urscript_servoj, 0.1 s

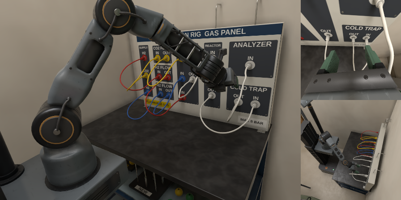R joints 35 31 98 93 25 54, 609 -285 245, 84 -7 -54, 6 -97 22, 70. Torso joints 512. Base. Camera -157 -483 485, 74 57 -35, 58 -81 -10
servoj([0.6054, 0.5324, 1.7069, 1.6312, 0.4284, 0.9409])
rq_move(65)
set_torso([0.512])
set_base([0.000, 0.000, 0.0000])

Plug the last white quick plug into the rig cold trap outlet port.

servoj([0.6558, 0.3995, 1.8031, 1.5286, 0.4662, 1.0341])
set_base([0.000, 0.000, 0.0001])
